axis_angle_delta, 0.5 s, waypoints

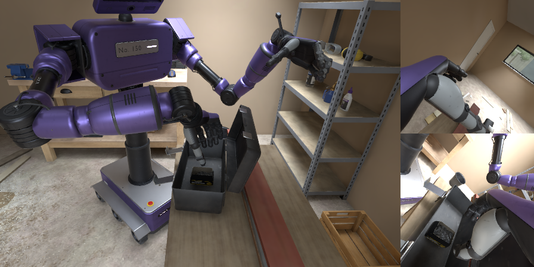R 707 -78 169, 22 19 -96, -56 83 4, 105, tips 26 16 217, 37 148 219, 7 147 219, -22 148 213, -48 152 191. L 902 242 533, 16 -93 -32, -99 -15 -6, 168, tips 26 18 216, 37 -182 218, 7 -183 219, -22 -184 213, -49 -181 180. Camera 1256 -712 733, -59 64 -49, 73 68 2

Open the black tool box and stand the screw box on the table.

right position: -0.3 -0.1 -1.8; rotation: -0.58 -0.07 0.82 3.5; gripper: 10.6; thumb: 0.0 -0.1 0.0; index: 0.0 0.1 0.0; middle: 0.0 0.0 0.0; ring: 0.0 0.1 0.0; little: 0.0 -0.1 0.0
left position: 0.0 0.0 0.0; rotation: -0.31 -0.51 -0.80 0.1
